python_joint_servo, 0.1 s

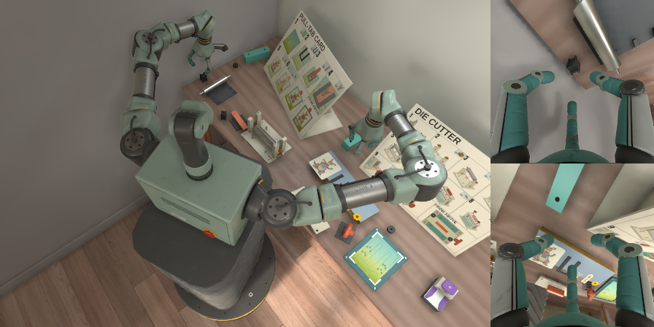R joints 107 57 -112 97 -111 97 -52, 497 -366 131, 0 0 -100, -51 -86 0, 66, tips 0 -41 146, 36 21 147, -35 20 147. L joints 102 35 -122 59 -108 93 -127, 625 393 107, 1 21 -98, -52 -83 -19, 63, tips 0 39 147, 34 -20 146, -34 -20 147. Torso joints 328. Base. Camera -246 -273 1110, 43 23 -87, 45 -89 -1
right.servo_j([1.874, 1.000, -1.962, 1.690, -1.942, 1.698, -0.904])
right.gripper.move(0.066)
right.move_thumb(0.000, -0.041, 0.146)
right.move_index(0.036, 0.021, 0.147)
right.move_middle(-0.035, 0.020, 0.147)
left.servo_j([1.786, 0.604, -2.126, 1.033, -1.889, 1.628, -2.225])
left.gripper.move(0.063)
left.move_thumb(0.000, 0.039, 0.147)
left.move_index(0.034, -0.020, 0.146)
left.move_middle(-0.034, -0.020, 0.147)
torso.move(0.328)
base.move(0.000, 0.000, 0.000)

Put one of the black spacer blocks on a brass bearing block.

right.move_index(0.036, 0.020, 0.147)
right.move_middle(-0.035, 0.021, 0.147)
left.servo_j([1.774, 0.609, -2.124, 1.036, -1.896, 1.604, -2.233])
left.gripper.move(0.062)
left.move_middle(-0.034, -0.019, 0.146)
